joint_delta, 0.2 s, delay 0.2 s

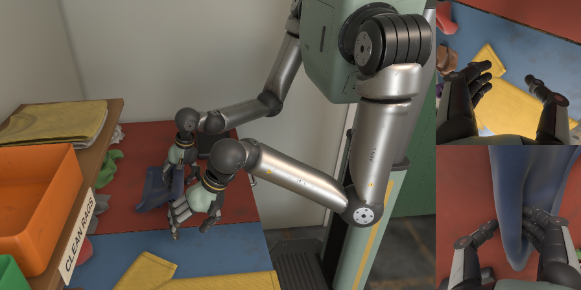R joints 16 0 -39 91 28 -95 13, 528 -25 827, 19 -1 -98, 98 -4 20, 38, tips 0 -27 144, 23 29 146, 0 29 146, -23 29 146. L joints -2 14 -16 122 61 -96 -25, 488 261 904, 42 -1 -91, -88 -26 -40, 59, tips 0 39 145, 23 -37 147, 0 -37 146, -23 -38 147. Torso joints 812. Base. Camera 444 830 1511, -5 -84 -54, -100 8 -3

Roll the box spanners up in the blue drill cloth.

R481554431556526550544503t500497501i500498500m500499501r500499501 L500499500500500501499501t500500500i500500500m500500500r500500500
